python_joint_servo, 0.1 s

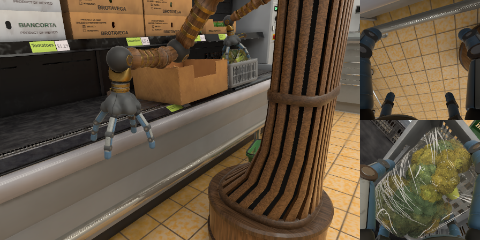R joints 69 94 -119 79 86 -69 -77, 632 -714 861, -7 -24 -97, 0 97 -24, 169, tips 0 -81 184, 119 -7 172, 2 107 178, -103 -8 179. L joints -13 45 111 116 -37 -93 11, 294 624 702, 6 5 -100, 51 -86 -1, 195, tips 0 110 179, 110 0 179, 0 -110 179, -110 0 179. Torso joints 331. Camera -405 1072 1052, 64 -69 -33, -74 -67 -3
right.servo_j([1.202, 1.645, -2.078, 1.380, 1.505, -1.197, -1.346])
right.gripper.move(0.169)
right.move_thumb(0.000, -0.081, 0.184)
right.move_index(0.119, -0.007, 0.172)
right.move_middle(0.002, 0.107, 0.178)
right.move_ring(-0.103, -0.008, 0.179)
left.servo_j([-0.220, 0.788, 1.937, 2.020, -0.648, -1.622, 0.196])
left.gripper.move(0.195)
left.move_thumb(0.000, 0.110, 0.179)
left.move_index(0.110, 0.000, 0.179)
left.move_middle(0.000, -0.110, 0.179)
left.move_ring(-0.110, 0.000, 0.179)
torso.move(0.331)

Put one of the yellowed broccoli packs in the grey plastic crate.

right.servo_j([1.186, 1.595, -2.109, 1.345, 1.472, -1.157, -1.337])
right.gripper.move(0.154)
right.move_thumb(0.000, -0.074, 0.183)
right.move_index(0.063, 0.003, 0.182)
right.move_middle(0.000, 0.055, 0.183)
right.move_ring(-0.052, 0.002, 0.184)
left.servo_j([-0.219, 0.788, 1.936, 2.020, -0.648, -1.623, 0.195])
